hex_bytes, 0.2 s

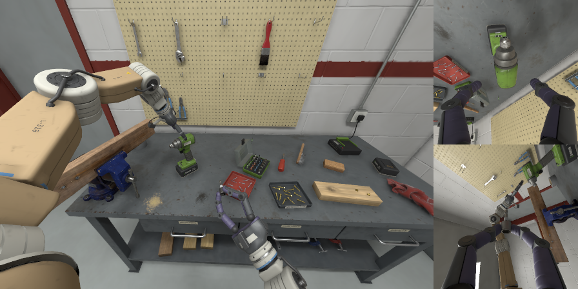R 18 345 274, -53 -32 79, -61 79 -9, 11, tips 0 -13 145, 0 14 146. L -182 352 639, 22 89 39, -63 -17 75, 88, tips 0 53 146, 0 -52 146. Camera 627, 0 55 83, 100 0 0

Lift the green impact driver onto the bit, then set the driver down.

800800800800800800FF680080080080080080080D7F887480080080068B8007988008008447F9
